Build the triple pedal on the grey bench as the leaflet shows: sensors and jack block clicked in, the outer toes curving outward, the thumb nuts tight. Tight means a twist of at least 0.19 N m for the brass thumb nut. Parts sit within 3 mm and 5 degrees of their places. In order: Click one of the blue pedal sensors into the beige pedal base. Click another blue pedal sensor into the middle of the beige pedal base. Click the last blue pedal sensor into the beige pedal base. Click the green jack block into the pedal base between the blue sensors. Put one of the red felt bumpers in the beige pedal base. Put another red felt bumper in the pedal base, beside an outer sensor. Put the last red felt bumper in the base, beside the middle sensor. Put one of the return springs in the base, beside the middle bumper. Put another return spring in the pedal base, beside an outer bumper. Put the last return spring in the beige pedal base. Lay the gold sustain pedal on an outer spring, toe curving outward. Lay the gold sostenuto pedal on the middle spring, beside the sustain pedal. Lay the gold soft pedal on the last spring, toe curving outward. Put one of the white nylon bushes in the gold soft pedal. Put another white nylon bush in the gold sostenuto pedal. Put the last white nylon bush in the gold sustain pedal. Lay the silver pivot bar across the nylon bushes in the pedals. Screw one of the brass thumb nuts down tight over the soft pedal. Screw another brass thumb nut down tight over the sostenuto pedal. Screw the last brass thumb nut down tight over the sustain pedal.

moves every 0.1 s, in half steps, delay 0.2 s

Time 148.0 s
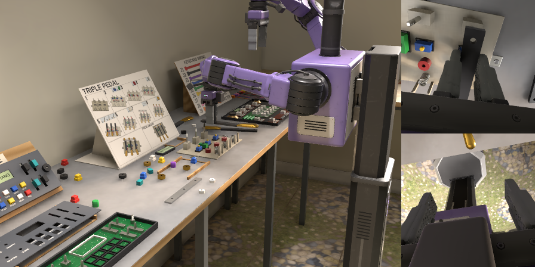C517 R555558688500600500543500590094e613531742 L515633708500600500545500589021e522569625

L500510498
L500510498
L500510500500500498500
L500508500
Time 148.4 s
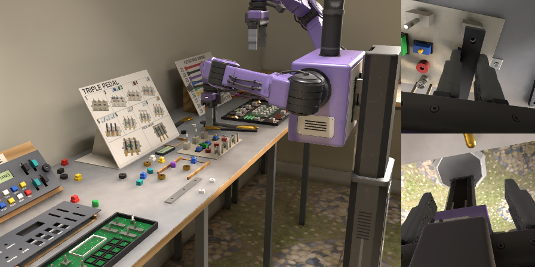C517 R555558688500600500543500590094e613531742 L514635708500600500544500590021e522570625

L500508500
L500508498
hold
hold
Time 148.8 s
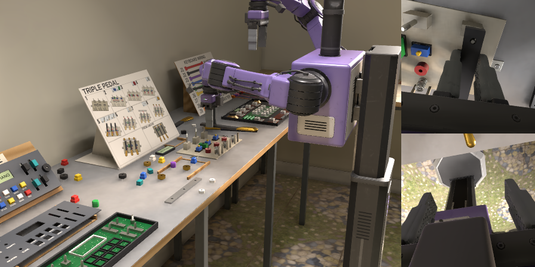C517 R555558688500600500543500590094e613531742 L514637708500600500544500590021e522571625

hold
L502500500
L502500502
L502502502
L502504502500500500500
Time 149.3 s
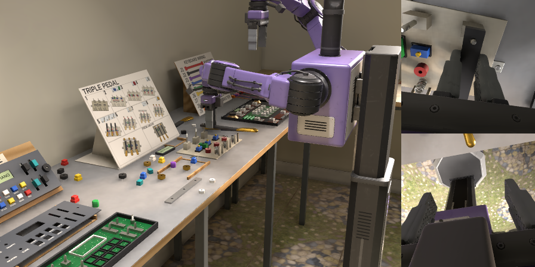C517 R555558688500600500543500590094e613531742 L514638708500600500544500590021e522571625

L502508502
L502512500
L500498500
L500498500
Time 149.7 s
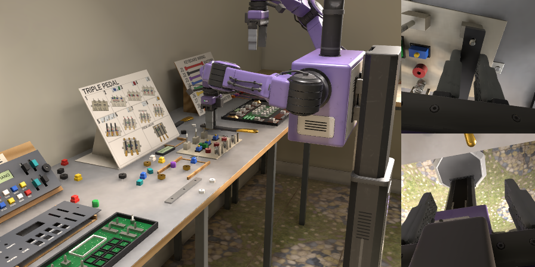C517 R555558688500600500543500590094e613531742 L514638708499600500544500590021e523572626

hold
hold
hold
hold
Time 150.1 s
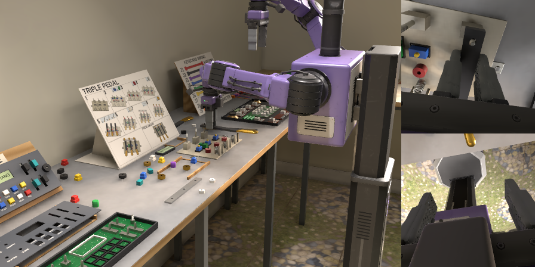C517 R555558688500600500543500590094e613531742 L514638708500600500544500590021e523572626

hold
L502500502
L502502502
L502504502
L502506502
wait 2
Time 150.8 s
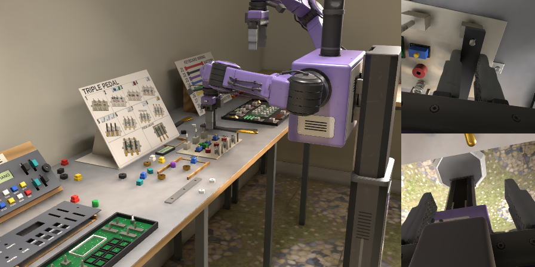C517 R555557688500600500543500590094e613531742 L514638708499600500544500590021e523572626

hold
L500504500
L500504500500500498500
L500504500500498498500
hold
L500504500498498498500
